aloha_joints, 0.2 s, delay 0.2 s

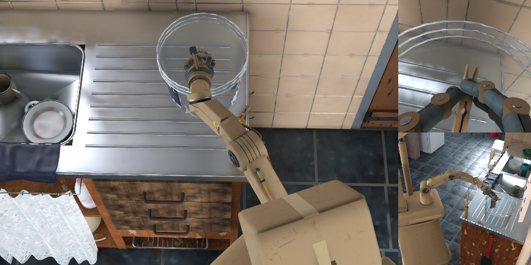R joints 10 54 63 110 -31 -1, 606 -201 1110, 66 -57 -50, -56 -81 19, 4, tips 0 -10 122, 10 3 121, -10 15 124. Torso joints 543. Camera -147 428 2680, 34 -27 -90, -68 -73 -3
[0.180, 0.944, 1.108, 1.919, -0.546, -0.024, 0.04, 0.000, -0.010, 0.122, 0.010, 0.003, 0.121, -0.010, 0.015, 0.124, 0.543]

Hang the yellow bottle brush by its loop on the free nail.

[0.056, 0.776, 1.259, 2.111, -0.776, 0.089, 0.25, 0.000, -0.021, 0.122, 0.010, 0.020, 0.122, -0.010, 0.022, 0.123, 0.543]
